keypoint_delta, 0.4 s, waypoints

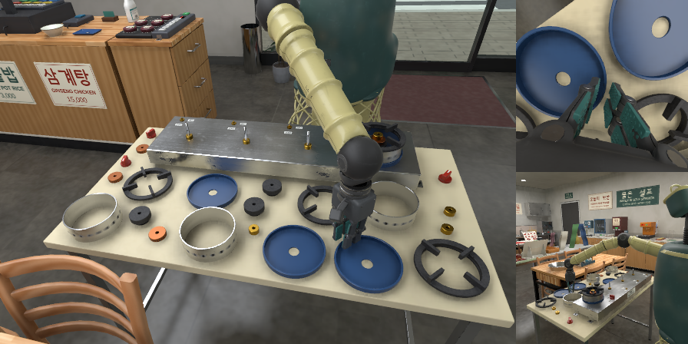R 179 628 528, 0 100 0, -53 0 85, 19. Base. Camera 665, -4 62 78, 100 6 0

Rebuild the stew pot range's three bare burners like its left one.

R500513500500500501500500501
